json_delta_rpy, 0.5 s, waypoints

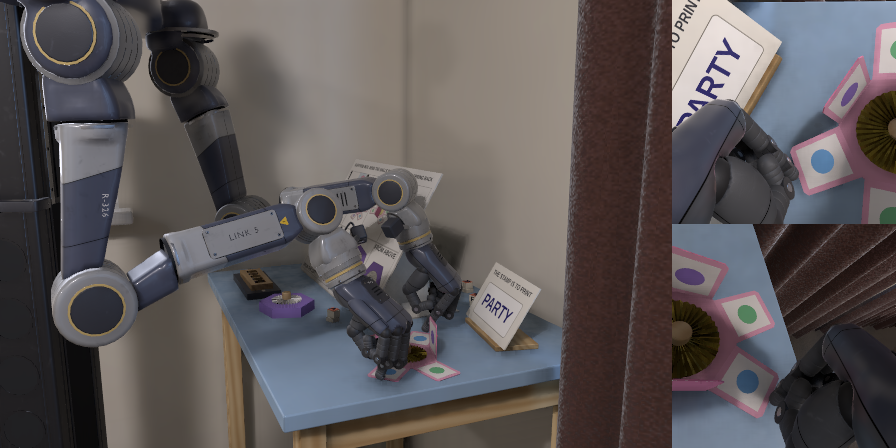R 415 -114 15, -10 2 -100, 90 -42 -10, 0, tips 21 44 80, 17 48 124, 6 43 74, -10 40 66, -22 39 60. L 506 70 17, -24 10 -97, -92 28 26, 0, tips 21 -44 81, 17 -49 125, 6 -44 75, -10 -40 66, -22 -39 60. Base. Camera 369 -886 369, -1 98 -18, 100 1 -2

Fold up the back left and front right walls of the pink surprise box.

{"right": {"position": {"x": 2.9, "y": 6.7, "z": 20.7}, "rotation": {"roll": 0.2, "pitch": -0.1, "yaw": 0.1}, "thumb": {"thumb_x": -0.2, "thumb_y": 0.3, "thumb_z": -0.5}, "index": {"index_x": -1.0, "index_y": 4.0, "index_z": 1.0}, "middle": {"middle_x": 0.3, "middle_y": 0.6, "middle_z": 0.7}, "ring": {"ring_x": 0.0, "ring_y": 0.0, "ring_z": -0.1}, "little": {"little_x": 0.1, "little_y": 0.0, "little_z": -0.1}}, "left": {"position": {"x": -4.1, "y": -7.4, "z": 20.6}, "rotation": {"roll": -0.2, "pitch": 0.1, "yaw": -0.1}, "thumb": {"thumb_x": 0.0, "thumb_y": -0.1, "thumb_z": 0.1}, "index": {"index_x": -0.9, "index_y": -1.1, "index_z": 0.6}, "middle": {"middle_x": 0.0, "middle_y": 0.0, "middle_z": -0.1}, "ring": {"ring_x": -0.1, "ring_y": -0.1, "ring_z": 0.1}, "little": {"little_x": 0.5, "little_y": 0.4, "little_z": 0.1}}, "base": {"forward": 0.1, "left": -0.1, "turn_left": 0.0}}
